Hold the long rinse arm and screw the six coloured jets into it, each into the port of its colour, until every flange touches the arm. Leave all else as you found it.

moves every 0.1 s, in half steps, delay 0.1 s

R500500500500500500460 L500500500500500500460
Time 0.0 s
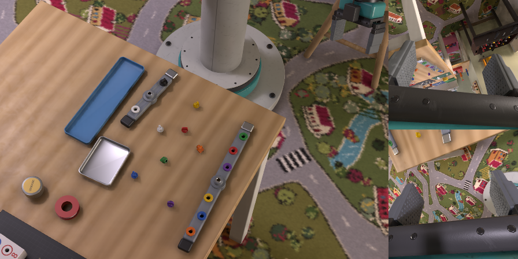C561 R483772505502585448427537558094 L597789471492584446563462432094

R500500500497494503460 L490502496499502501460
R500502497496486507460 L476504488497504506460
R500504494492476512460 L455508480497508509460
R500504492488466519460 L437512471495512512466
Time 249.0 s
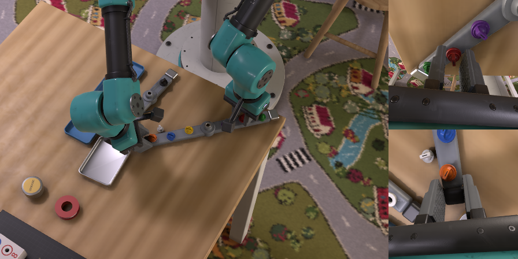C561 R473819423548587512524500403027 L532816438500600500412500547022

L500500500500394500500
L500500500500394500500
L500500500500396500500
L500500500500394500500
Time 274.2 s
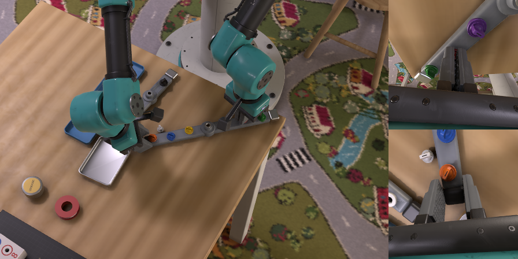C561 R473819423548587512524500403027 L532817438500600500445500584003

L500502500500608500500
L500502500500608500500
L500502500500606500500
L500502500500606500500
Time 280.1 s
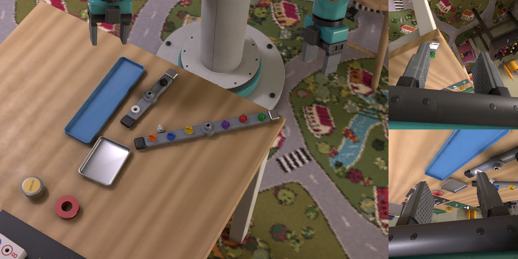C561 R451790475490590458596520521060 L575790457497590457550464421060

hold
hold
hold
hold
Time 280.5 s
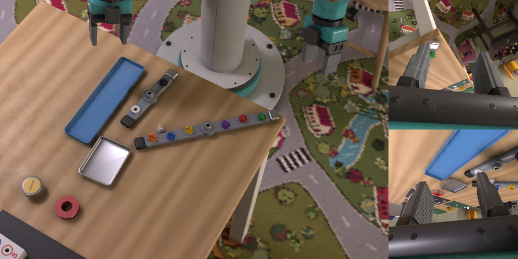C561 R451790475490590458596520521060 L575790457497590457550464421060

hold
hold
hold
hold
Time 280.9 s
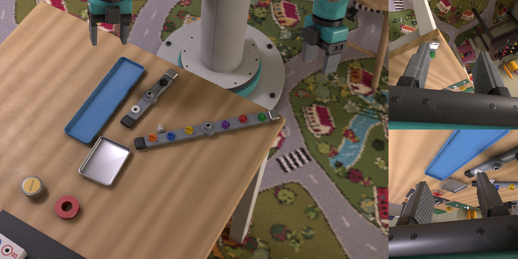C561 R451790475490590458596520521060 L575790457497590457550464421060

done
